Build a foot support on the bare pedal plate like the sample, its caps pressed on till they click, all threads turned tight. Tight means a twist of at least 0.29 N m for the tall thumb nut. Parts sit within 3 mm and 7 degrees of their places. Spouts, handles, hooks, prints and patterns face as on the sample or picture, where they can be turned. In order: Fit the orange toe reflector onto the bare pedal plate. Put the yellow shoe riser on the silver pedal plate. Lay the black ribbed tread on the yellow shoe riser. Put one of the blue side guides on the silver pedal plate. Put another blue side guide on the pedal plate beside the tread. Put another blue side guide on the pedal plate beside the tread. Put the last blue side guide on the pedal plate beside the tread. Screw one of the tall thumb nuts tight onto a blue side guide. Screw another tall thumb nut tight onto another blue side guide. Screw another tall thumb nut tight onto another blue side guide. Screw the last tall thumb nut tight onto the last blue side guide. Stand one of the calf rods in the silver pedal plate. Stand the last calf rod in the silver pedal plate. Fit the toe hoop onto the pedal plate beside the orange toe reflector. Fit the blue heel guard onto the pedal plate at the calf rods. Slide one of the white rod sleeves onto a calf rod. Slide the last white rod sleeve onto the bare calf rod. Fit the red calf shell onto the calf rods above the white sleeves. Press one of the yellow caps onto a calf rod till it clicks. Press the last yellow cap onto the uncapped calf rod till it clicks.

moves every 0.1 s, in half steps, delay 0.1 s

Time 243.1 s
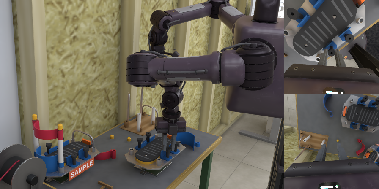C520 R519621618500600500470500405031e589534647 L533664552500600500600500506022e506564493

L501500502501616502500e496456502
L501500502501616502500
L501500502501616502500
L501500502501616502500e501458502
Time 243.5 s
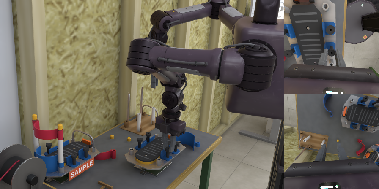C520 R519621618500600500470500405031e589535647 L533664552500600500568500426022e507556498

L501500502501616502500
L501500502503618501500
L501500502503616501500e506458504
L502500504502616499500
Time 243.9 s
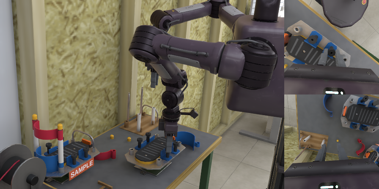C520 R519621618500600500470500405031e589534647 L533664552500600500486500401022e509548503

L502500504502616499500e504474498
L502500504502616499500e493494483
L502500504502616499500e489500481
L502500504502616499500e490498482
